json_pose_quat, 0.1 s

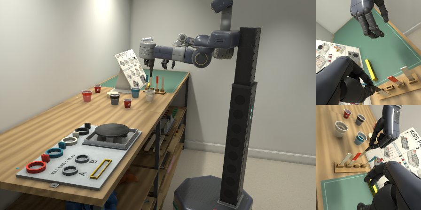R 496 -231 172, 0 1 -100, 48 88 1, 46, tips 15 16 124, 24 77 125, 6 77 125, -10 40 66, -21 39 59. L 549 -58 162, 0 -1 -100, -37 93 -1, 0, tips 15 -42 124, 17 -56 125, 6 -44 69, -10 -41 61, -21 -40 56. Base. Camera -474 1727 538, 45 -84 -29, -87 -48 4
{"right": {"position": [0.496, -0.231, 0.172], "rotation": [0.000, 0.246, 0.969, 0.003], "gripper": 0.046, "thumb": [0.015, 0.016, 0.124], "index": [0.024, 0.077, 0.125], "middle": [0.006, 0.077, 0.125], "ring": [-0.010, 0.040, 0.066], "little": [-0.021, 0.039, 0.059]}, "left": {"position": [0.549, -0.058, 0.162], "rotation": [0.002, -0.188, 0.982, -0.004], "gripper": 0.000, "thumb": [0.015, -0.042, 0.124], "index": [0.017, -0.056, 0.125], "middle": [0.006, -0.044, 0.069], "ring": [-0.010, -0.041, 0.061], "little": [-0.021, -0.040, 0.056]}, "base": [0.000, 0.000, 0.000]}

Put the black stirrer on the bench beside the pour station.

{"right": {"position": [0.496, -0.230, 0.173], "little": [-0.022, 0.039, 0.060]}, "left": {"position": [0.542, -0.008, 0.175], "rotation": [0.002, -0.306, 0.952, -0.007], "thumb": [0.015, -0.047, 0.123], "index": [0.017, -0.051, 0.124]}}
